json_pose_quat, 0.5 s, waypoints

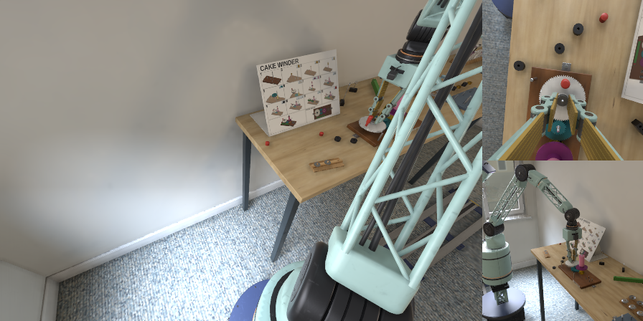R 451 -696 85, 0 0 -100, 100 -2 0, 22. Base. Camera 51 174 608, 61 -31 -73, -46 -89 0
{"arm": {"position": [0.451, -0.696, 0.085], "rotation": [0.002, -0.713, -0.701, 0.000], "gripper": 0.022}, "base": [0.000, 0.000, 0.000]}

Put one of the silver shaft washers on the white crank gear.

{"arm": {"gripper": 0.034}}
